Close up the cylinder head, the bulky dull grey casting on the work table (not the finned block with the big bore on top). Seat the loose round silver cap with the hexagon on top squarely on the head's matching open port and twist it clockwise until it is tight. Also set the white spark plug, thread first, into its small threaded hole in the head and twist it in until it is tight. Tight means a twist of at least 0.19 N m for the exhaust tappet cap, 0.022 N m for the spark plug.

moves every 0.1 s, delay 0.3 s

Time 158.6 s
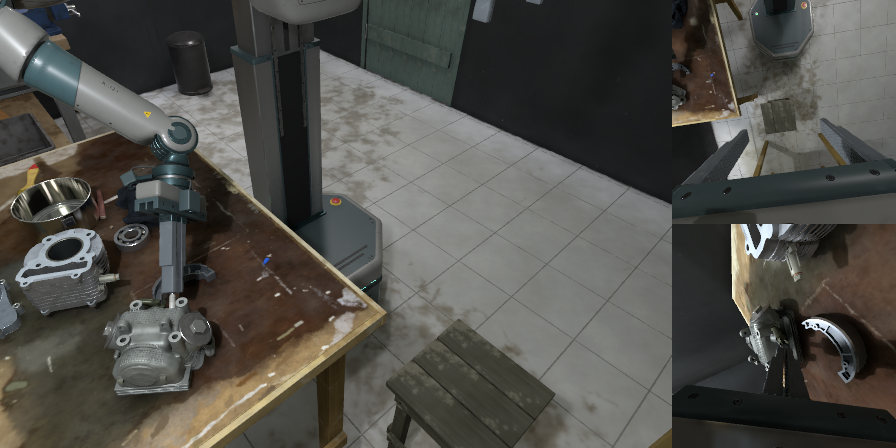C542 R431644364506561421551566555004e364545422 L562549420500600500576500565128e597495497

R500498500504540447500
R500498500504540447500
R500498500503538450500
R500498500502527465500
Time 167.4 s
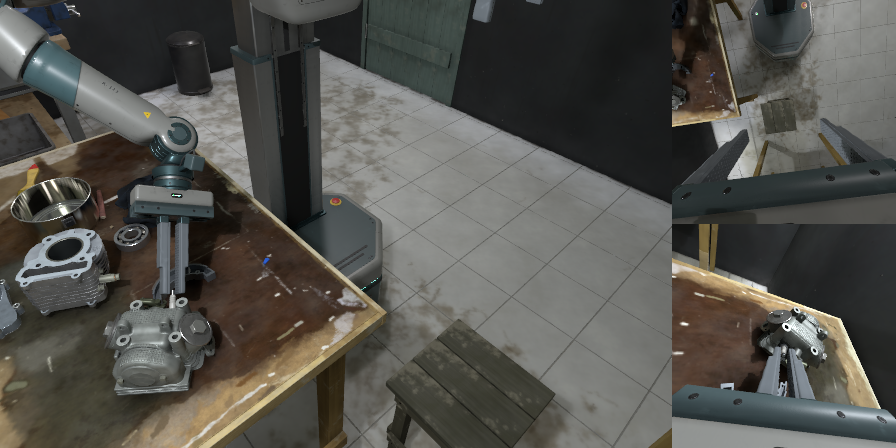C542 R431644364507561421431446452005e365545422 L562549420500600500576500565128e597495497

R500499501503527464500
R500499501504538450500
R500499501504541446500
R500499501504541446500
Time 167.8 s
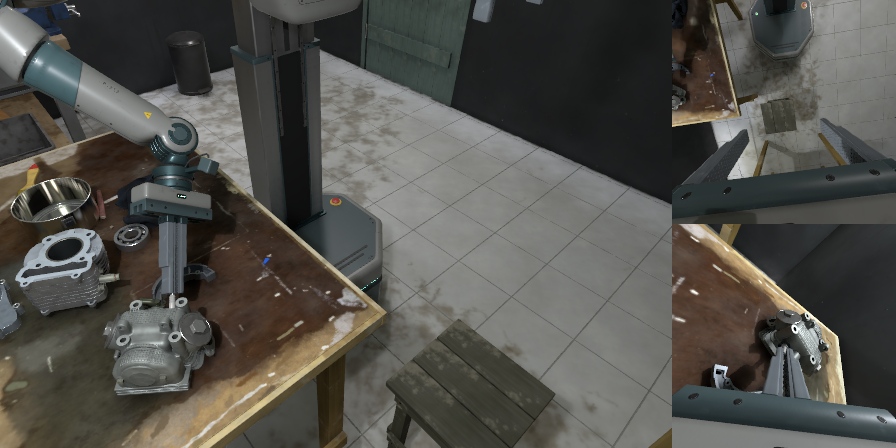C542 R431644364507561421428448454004e365545422 L562549420500600500576500565128e597495497

R500499501505541446500
R500499501505542445500
R500499501505542445500
R500499501504542445500
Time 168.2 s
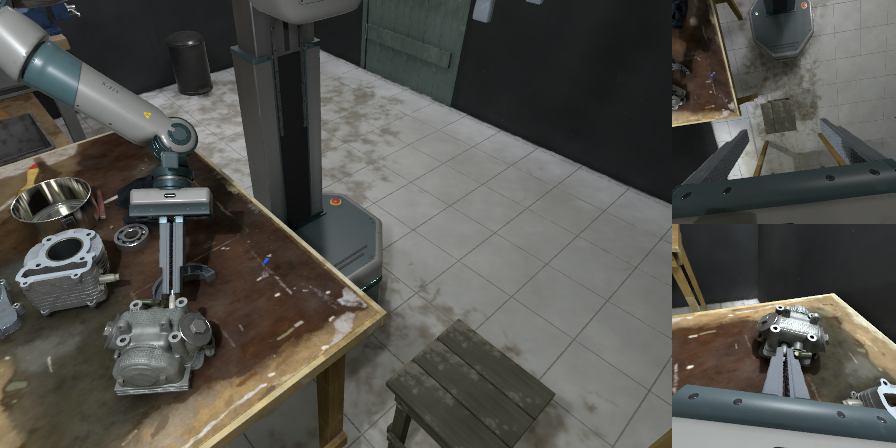C542 R431644364507560421400509498004e364545422 L562549420500600500576500565128e597495497

R500499501504542446500
R501499501504542446500
R501499501505541446500
R501499501504541445500
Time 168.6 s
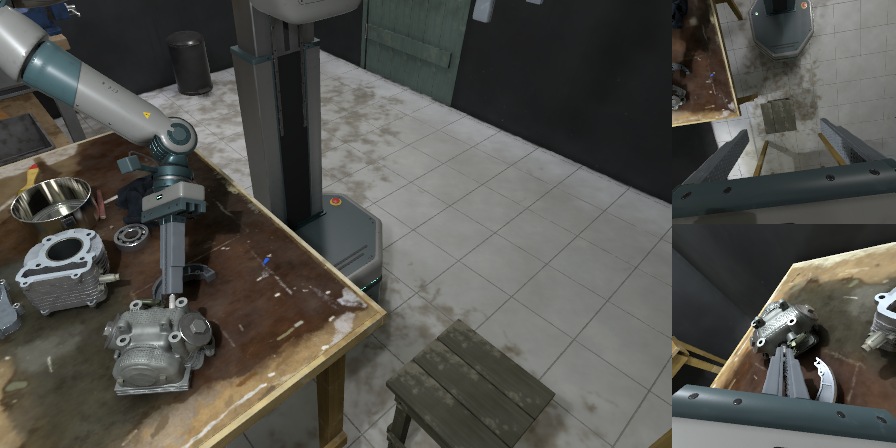C542 R431644364507560420439565544004e364545422 L562549420500600500576500565128e597495497

R501499501505541445500
R501499501505542445500
R501499501505541445500
R501498501504541445500
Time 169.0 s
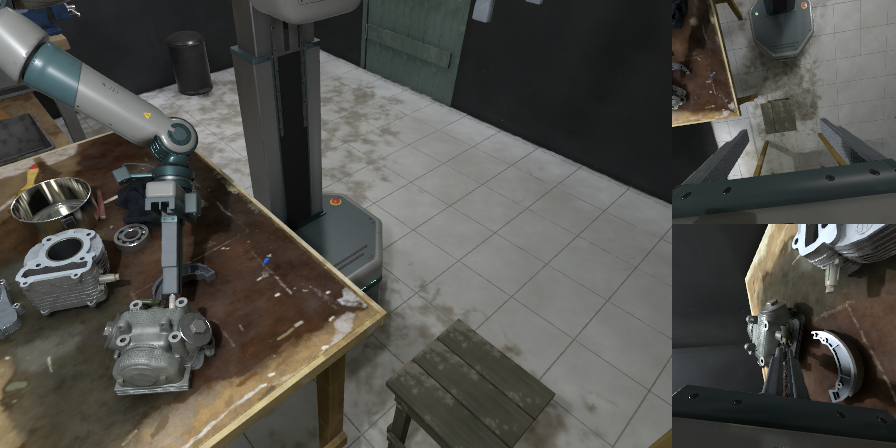C542 R431644364507560420507579561004e364545422 L562549420500600500576500565128e597495497

R500498501504541445500
R500498500505542445500
R500498500505541445500
R500498500504542446500
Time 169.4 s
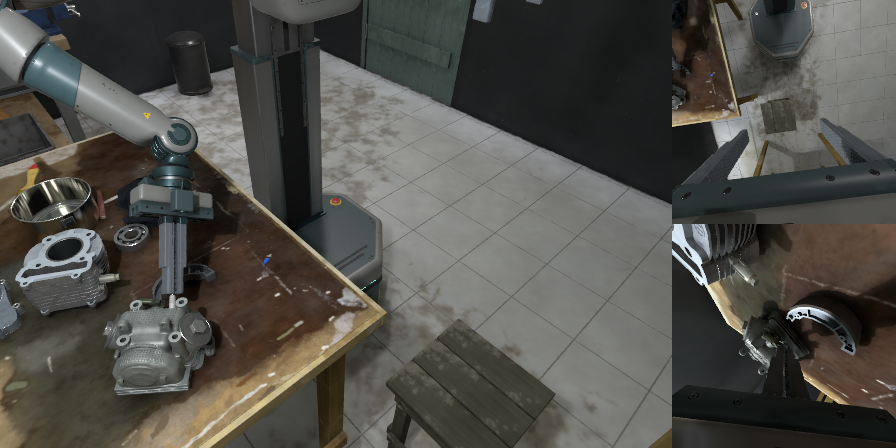C542 R431644364507560421584539537004e364546422 L562549420500600500576500565128e597495497

R500498500504539449500
R500498500502528464500
R500499501501514481500
hold
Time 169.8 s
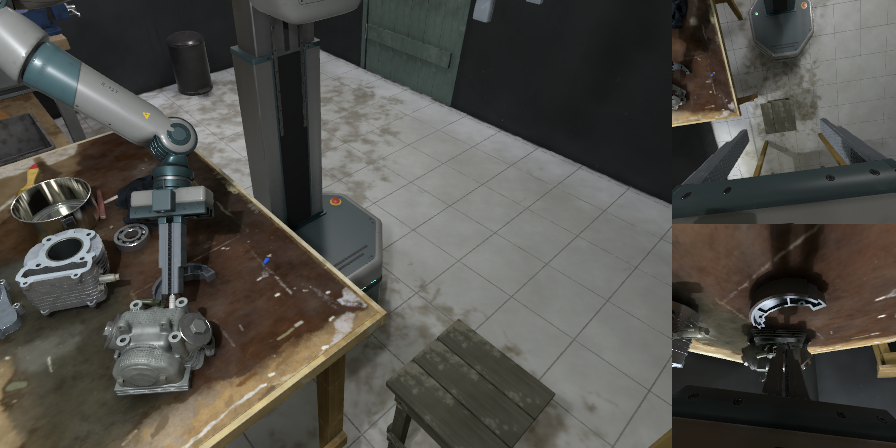C542 R431644363507561421596475489004e364546423 L562549420500600500576500565128e597495497

hold
hold
R500499501500499501510
R500499501500497504508
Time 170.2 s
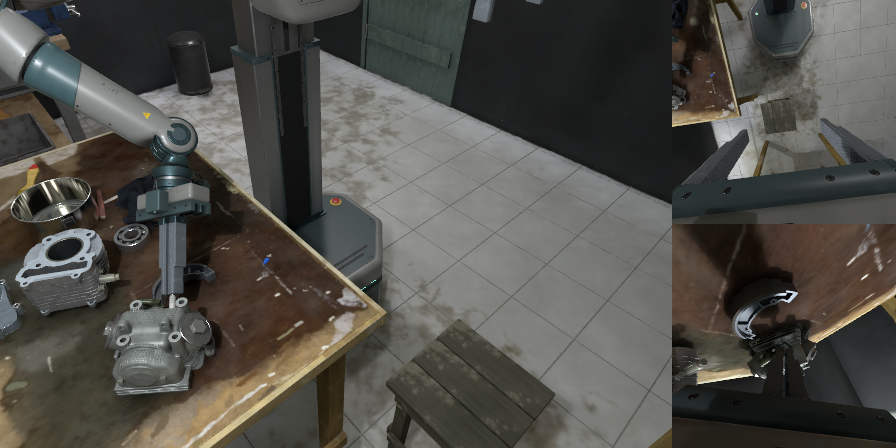C542 R431644363507560421589460477004e364546423 L562549420500600500576500565128e597495497

R500499501498486519500
R500499501497474535500
R500499501496465546500
R500498501496462550500
R500498501496461551500
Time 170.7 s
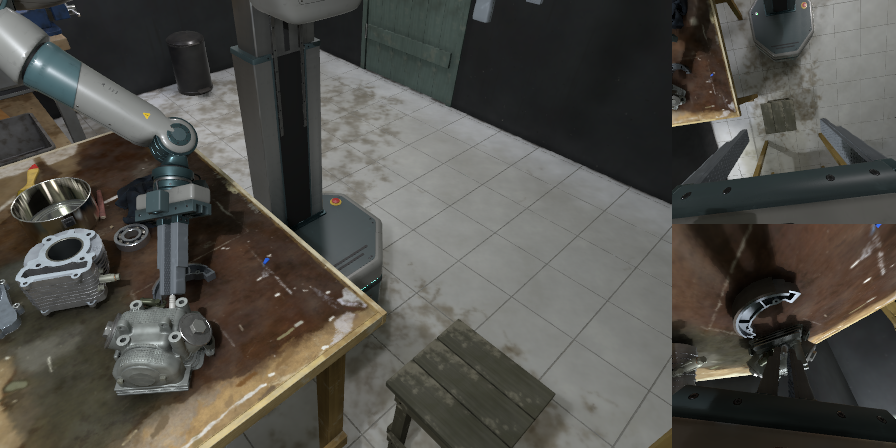C542 R431644363507561421592466482012e364546423 L562549420500600500576500565128e597495497

R500498502496461551500
R500499501496461551500
R501498501496461551500
R500499501496461551500
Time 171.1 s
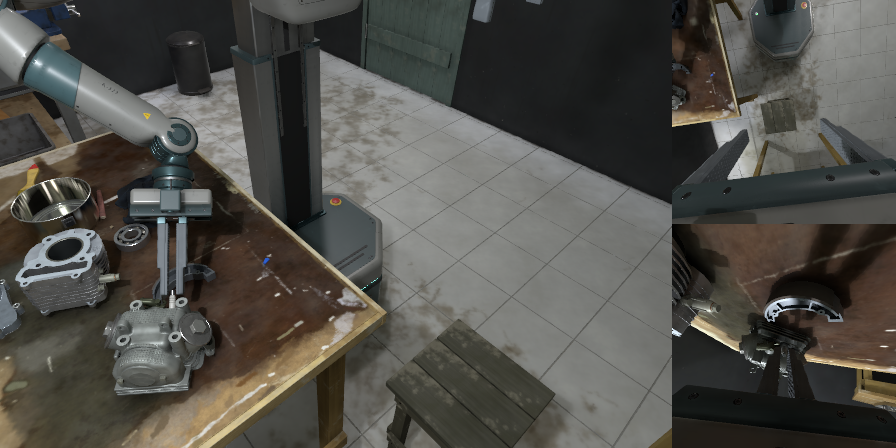C542 R431644363507561421590530531012e364546423 L562549420500600500576500565128e597495497

R500499502495461551500
R500499501495461551500
R500499501495461551500
R500498501496461552500
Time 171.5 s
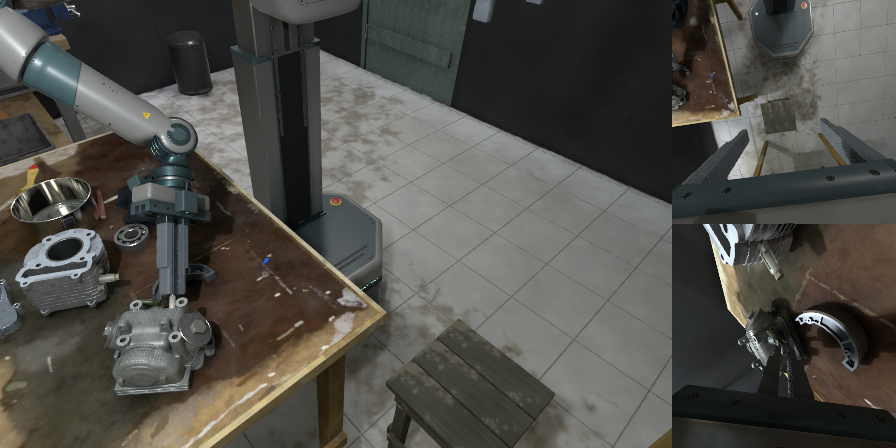C542 R431644363507561421534573559012e364545422 L562549420500600500576500565128e597495497

R500498501496461552500
R500498501496461551500
R500499502496461551500
R500499502495461551500
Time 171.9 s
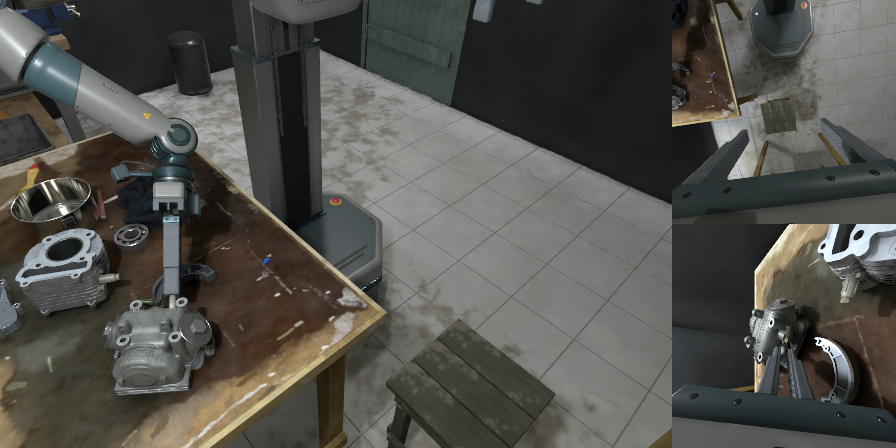C542 R431644363507561421457574553012e364545422 L562549420500600500576500565128e597495497

R501498501495461551500
R500499501496461551500
R500498501496463548488
R500498501497474533500
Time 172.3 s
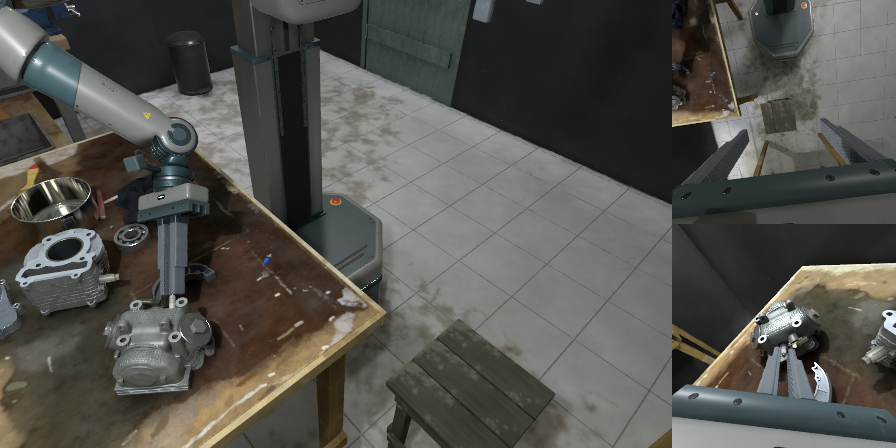C542 R431644363507560421406531515012e364545422 L562549420500600500576500565128e597495497

R500498501499490513500
R500498501501510487500
R500498501502526466500
R500498501503535454500
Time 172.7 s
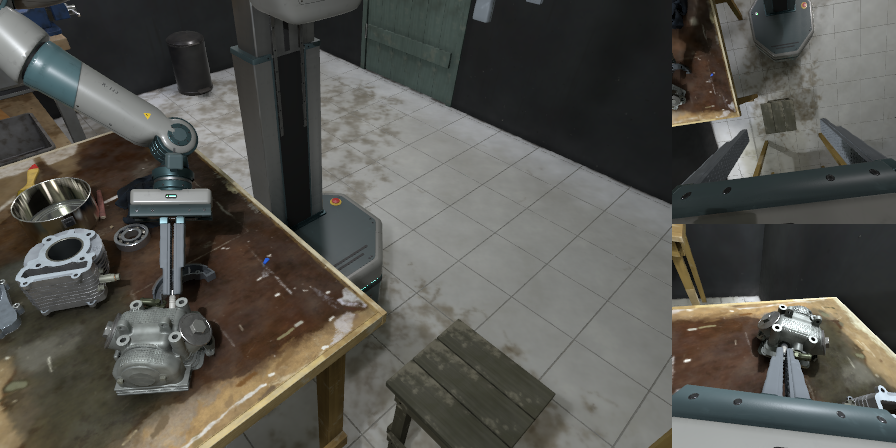C542 R431644363507561421405481477004e364545422 L562549420500600500576500565128e597495497

R500498501504538450500
R500499502504539449500
R500499502504539448500
R501499502504539448500
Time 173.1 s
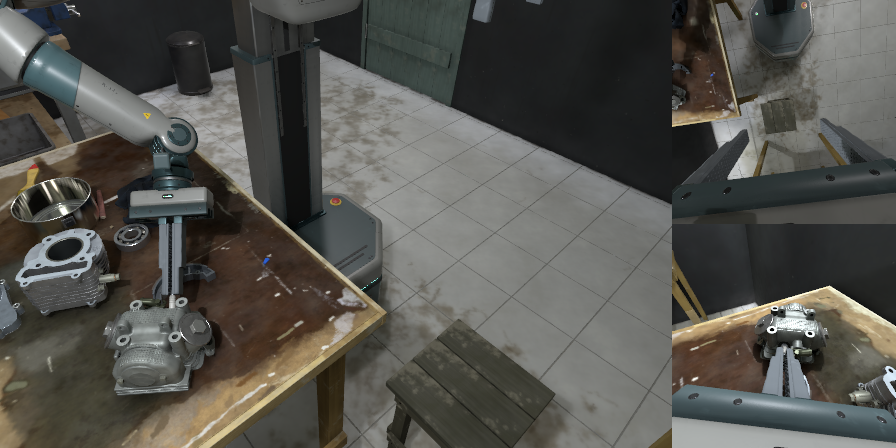C542 R431644363507560421402519506004e364545422 L562549420500600500576500565128e597495497

R500498501504539449500
R500498501504539449500
R500498501504539449500
R501498501504539448500
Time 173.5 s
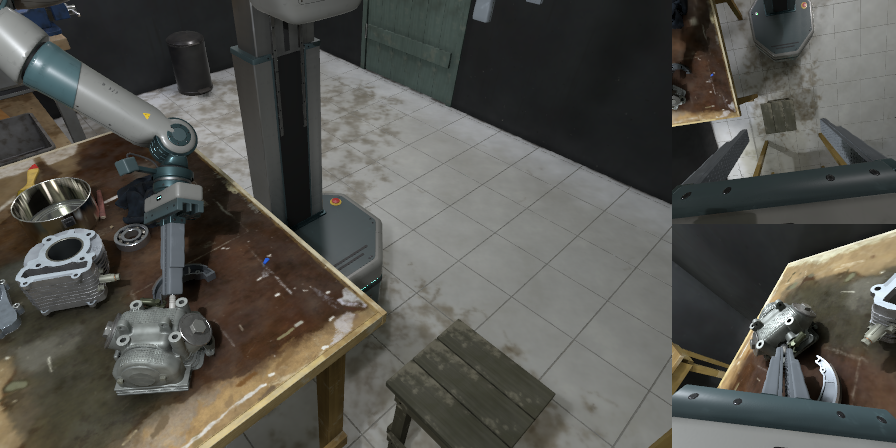C542 R431644363507560421444568547004e364545422 L562549420500600500576500565128e597495497

R501498501504539448500
R500498501504539449500
R500498501504539449500
R500498501504539449500
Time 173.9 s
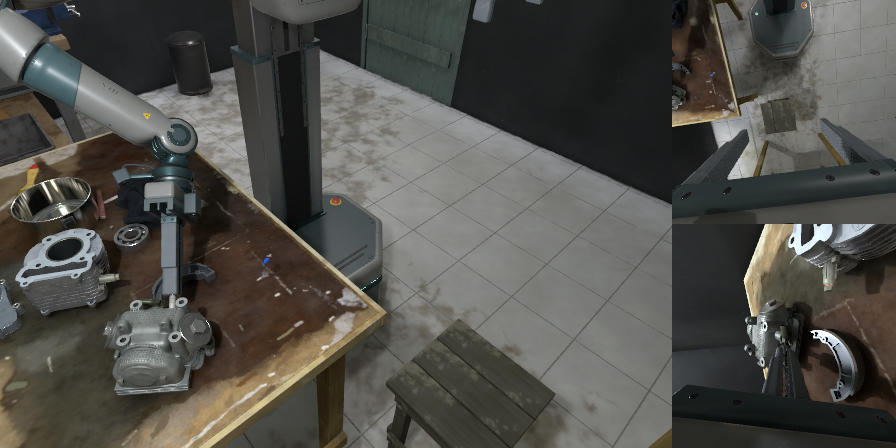C542 R431644363507560421509579561004e364546422 L562549420500600500576500565128e597495497

R500498501504539448500
R500499502504539448500e502500498
R500499502505539448500
R500499502505539449500
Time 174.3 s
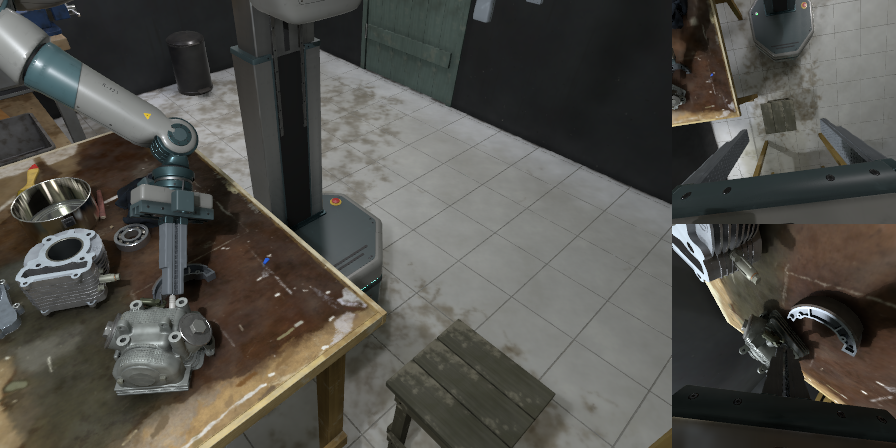C542 R431644363507560420582542538004e364546423 L562549420500600500576500565128e597495497

R500499502505537452500
R500499502503526466500
R500499502501513482500
hold
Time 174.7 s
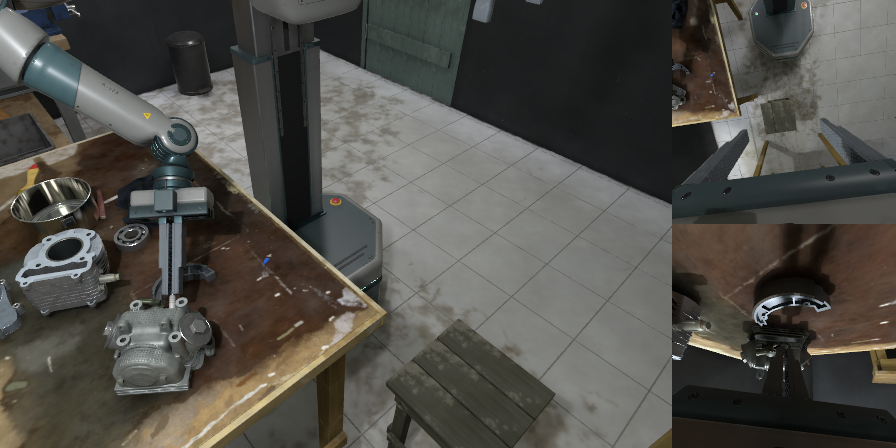C542 R431644363507561421599489500004e364545422 L562549420500600500576500565128e597495497

R500498501
hold
R500498501500500500520
hold
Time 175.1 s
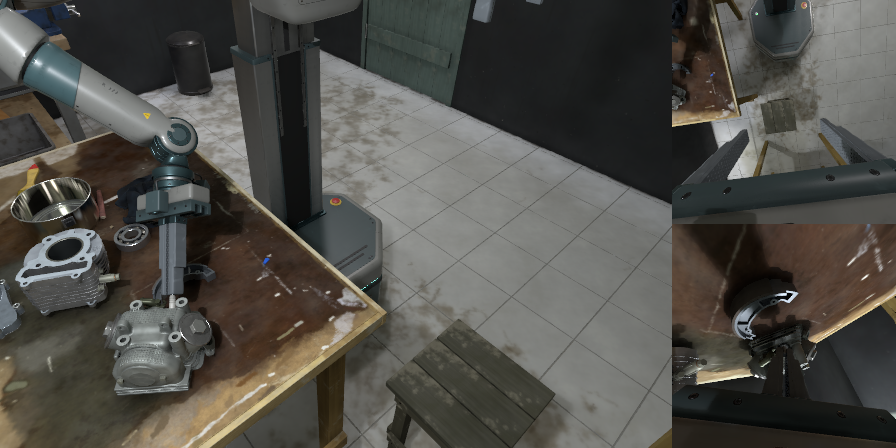C542 R431644363507561421589460477004e364546422 L562549420500600500576500565128e597495497

hold
hold
R500498502
R500496505
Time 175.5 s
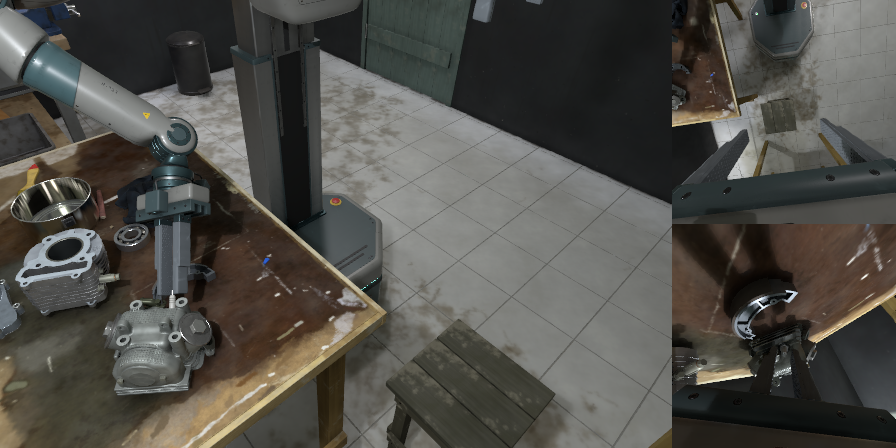C542 R431644363507561421589460477024e364545422 L562549420500600500576500565128e597495497

R500492509
R499485513501499501500
R498477512504498503500
R497469504509496505500
R498463493513494508540
R498460482517493509540
